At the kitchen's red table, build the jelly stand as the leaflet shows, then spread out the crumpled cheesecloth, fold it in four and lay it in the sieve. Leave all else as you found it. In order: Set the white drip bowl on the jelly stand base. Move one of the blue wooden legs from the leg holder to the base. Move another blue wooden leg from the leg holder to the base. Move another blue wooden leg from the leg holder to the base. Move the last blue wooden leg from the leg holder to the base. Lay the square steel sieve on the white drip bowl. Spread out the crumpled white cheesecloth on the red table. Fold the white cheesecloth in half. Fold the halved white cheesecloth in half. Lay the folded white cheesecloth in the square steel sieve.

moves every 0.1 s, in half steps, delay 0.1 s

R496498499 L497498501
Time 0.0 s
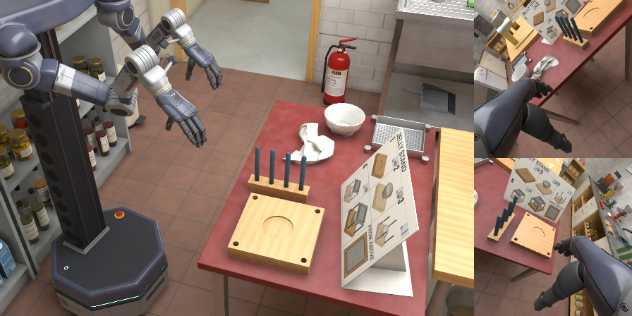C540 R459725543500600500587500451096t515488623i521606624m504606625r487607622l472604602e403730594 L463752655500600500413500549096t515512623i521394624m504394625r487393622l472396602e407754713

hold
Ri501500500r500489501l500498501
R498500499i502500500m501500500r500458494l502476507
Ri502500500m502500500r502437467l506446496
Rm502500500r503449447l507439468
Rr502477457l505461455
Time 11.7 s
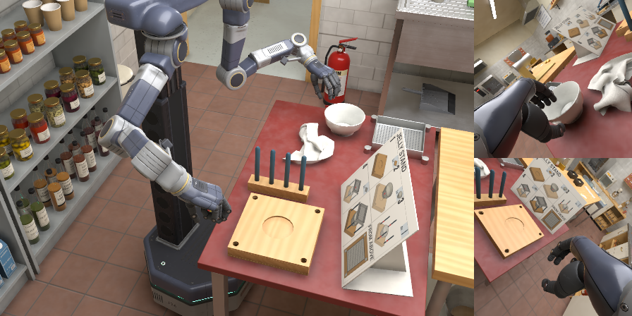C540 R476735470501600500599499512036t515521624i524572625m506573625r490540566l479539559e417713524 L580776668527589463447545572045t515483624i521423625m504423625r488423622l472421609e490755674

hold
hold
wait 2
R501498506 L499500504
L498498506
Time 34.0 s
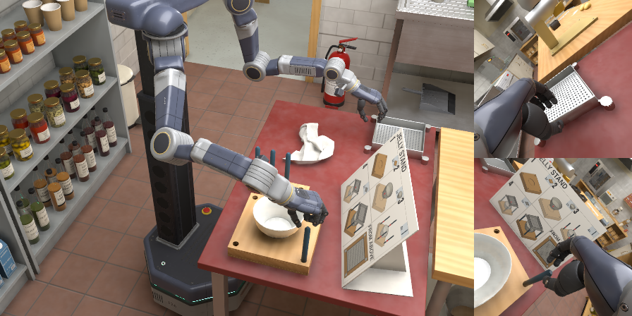C540 R541752488510599500597490522033t515524624i524571625m506571625r490542559l478541554e449722524 L620782639525596492408526530032t515477624i521429625m505430625r488429621l472427609e514753686

R491498613503490499500r500500502l501497504e470538526
R488500613503490499500t500499500r500500502l501498503e471536529
R488502613503488499500e479536531
R489504611503488499500m500501500r500500502l500500502e486536531
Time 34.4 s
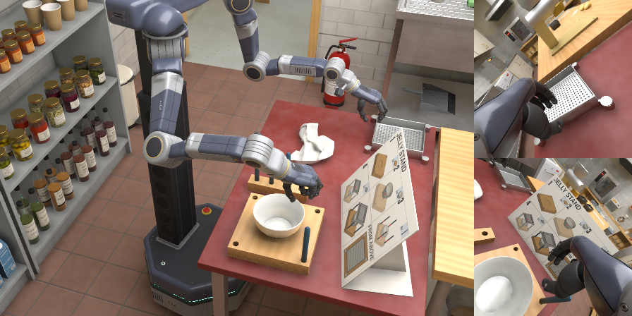C540 R539751509510599501595490528035t515522624i523572625m506572625r490541563l479538557e444729529 L620782639525597492408526530032t515477624i521429625m505430625r488429621l472427609e514753686

R489504611503490499500r500500502e489534531
R489502611503490499500r500500502e490530532
R491502613500488500500l500501501
R490502610500488500500
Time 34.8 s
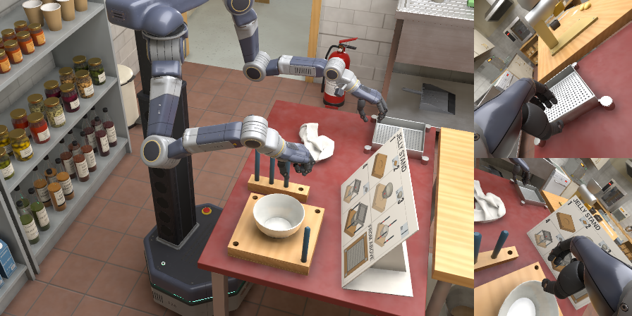C540 R537752536511599504592489536036t515522624i523572625m506572625r490541565l478538559e440738538 L620782639525596492408526530032t515477624i521429625m505430625r488429621l472427609e514753686

R491502603503490499500
R491502588503492499500
R493500568502494501500
R494500544500496500500
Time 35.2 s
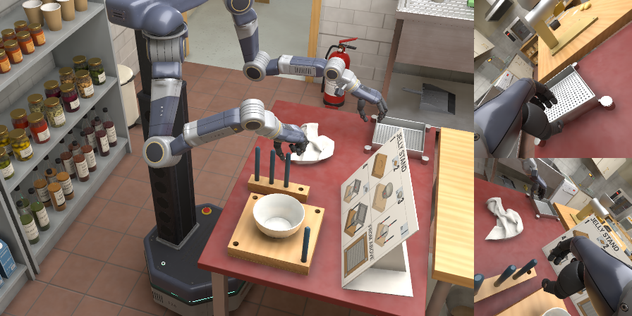C540 R535753556511599505590488542036t515522624i523572625m506572625r490541566l478539560e440742544 L620782639525596492408526530032t515477624i521429625m505430625r488429621l472427609e514753686

R497500522e500500500
hold
hold
R497500501
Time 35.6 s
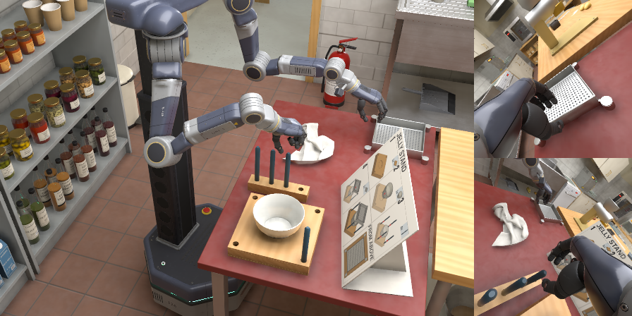C540 R535753562511599505589488544036t515522624i523572625m506572625r490541566l478539560e440743545 L620782639525597492408526530032t515477624i521429625m505430625r488429621l472427609e514753686

R497502501t500504500i500497500m500497500
R497512501m500496500
R497526501t500504500i500496500
R498542503t500504500i500497500m500496500
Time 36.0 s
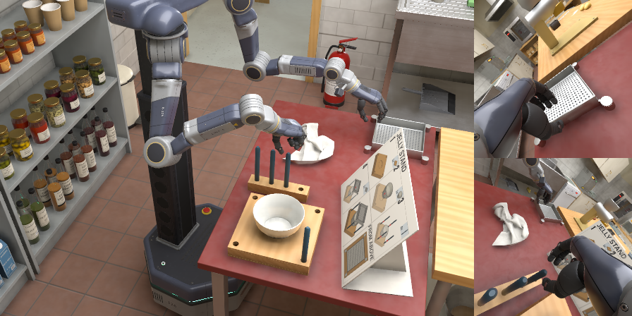C540 R535755561511599505589488544030t515525624i523570625m506569625r490541566l478539560e439744547 L620782639525596492408526530032t515477624i521429625m505430625r488429621l472427609e514753686

R499550502500498500500i500497500m500496500
R497542501t500503500i500497500
R497530501t500503500i500497500m500496500
R497516501t500504500i500497500m500496500
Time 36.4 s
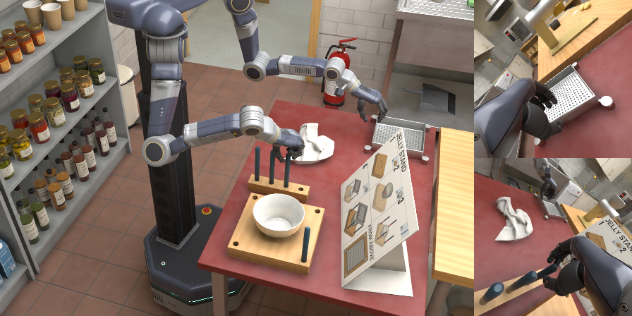C540 R535764562511599505589488545022t516528624i523566625m506565625r490541566l478539560e437748553 L620782639525596492408526530032t515477624i521429625m505430625r488429621l472427609e514753686

Ri500496500m500496500
Rt499504500m500496500
Rt499504500i500496500m500496500
Rt500504500i500496500m500496500
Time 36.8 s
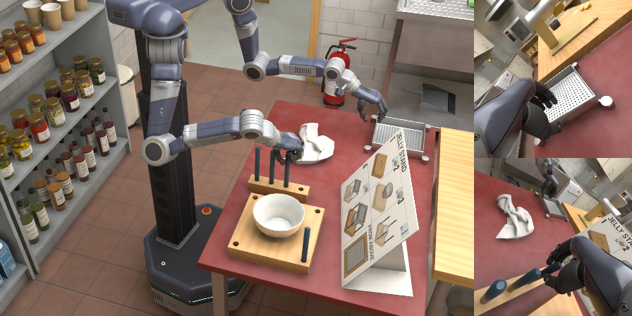C540 R535766561510599505589488544013t515533624i523562625m506560625r490541566l478539560e437748553 L620782639525596492408526530032t515477624i521429625m505430625r488429621l472427609e514753686

Rt500502500i500496500m500498500
Rt500499500i500496500m500501500
R499498502t501507498i500499499m500498499l501500499
R499486502t501514496i499497499m500495498r500500497l501500497
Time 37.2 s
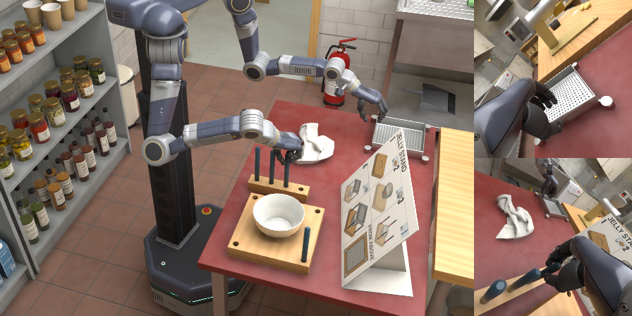C540 R535766562510599505589488544011t515533625i524558626m506559625r490541566l478539560e437748553 L620782639525596492408526530032t515477624i521429625m505430625r488429621l472427609e514753686

R497468501
R497448501t501511496i499495498r500500497l501500497
R501436496i499493497m500493497r500500497l501500497
R517442475
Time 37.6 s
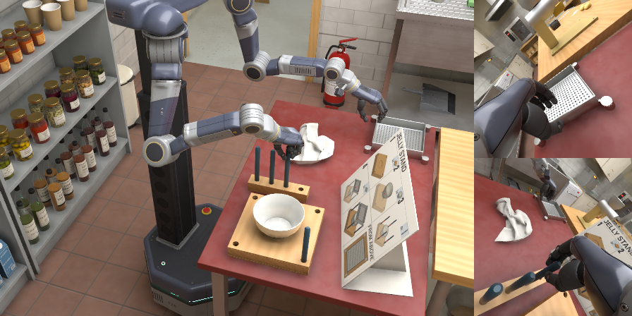C540 R535759561511599505589488544008t515536624i524560625m506559625r490541563l479539557e439746549 L620782639525596492408526530032t515477624i521429625m505430625r488429621l472427609e514753686

R535456452t501511496i499494498r500500497l500500498e537456435
R548476433t501513496r500500497l500500498e537454443
R554492425t501514495l500500498e539460457
R555498423t501516495i499493498m499493497r500501497l500501498e541464465
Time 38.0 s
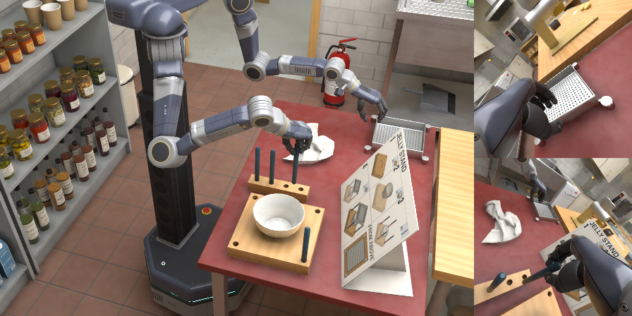C540 R543750550510599505589489545008t515535624i524559625m507558625r490540559l479539553e449735535 L620782639525596492408526530032t515477624i521429625m505430625r488429621l472427609e514753686

R552500427m499492497e543464469
R545504434l500501499e537468477
R536508447i498492497r499501499l500501499
R521516469
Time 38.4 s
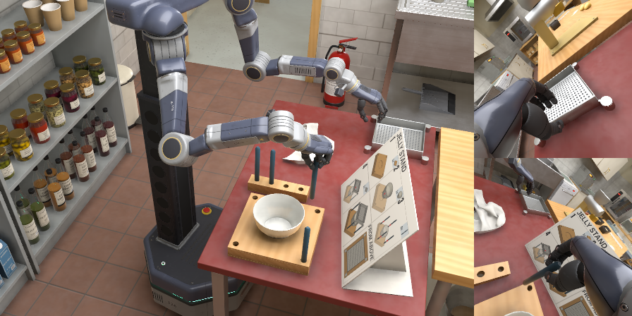C540 R555751534510599506589489545007t515537624i524559625m506558625r490541557l478541552e457728529 L620782639525596492408526530032t515477624i521429625m505430625r488429621l472427609e514753686

R508522488
R498516499r500502499l500501500
hold
R499500502
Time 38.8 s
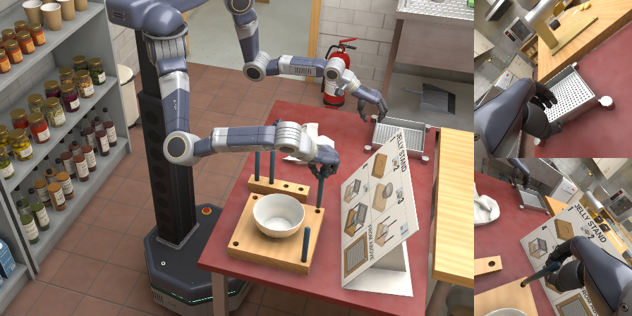C540 R557754531510599506589488545007t515536624i524559625m506557625r490543556l478542551e457729530 L620782639525596492408526530032t515477624i521429625m505430625r488429621l472427609e514753686

hold
R499502502
R499512502
R499526502497500501500
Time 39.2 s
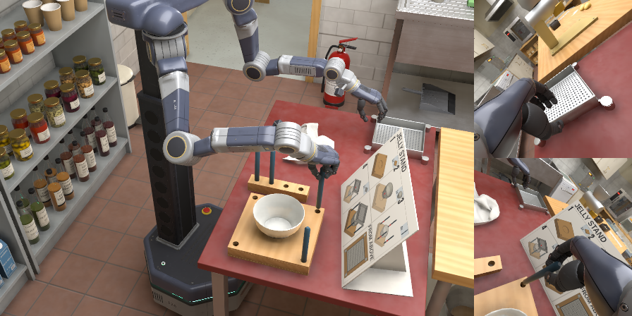C540 R557755531511599505589488544007t515536624i524559625m506557625r490543556l478542551e458729530 L620782639525597492408526530032t515477624i521429625m505430625r488429621l472427609e514753686

R499536502
R499538502
R499536502
R497530501
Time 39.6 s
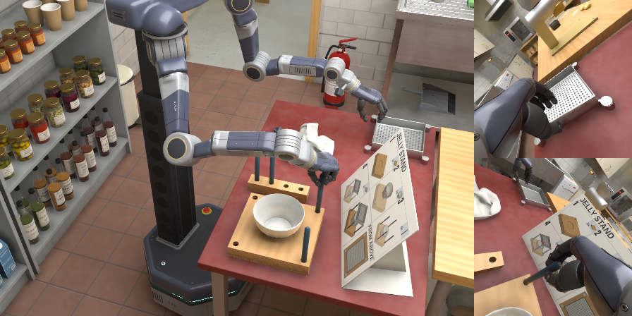C540 R557763531510599504589489545007t515536624i524559625m506557625r490543556l478542551e457732533 L620782639525596492408526530032t515477624i521429625m505430625r488429621l472427609e514753686

R497518501
hold
hold
hold
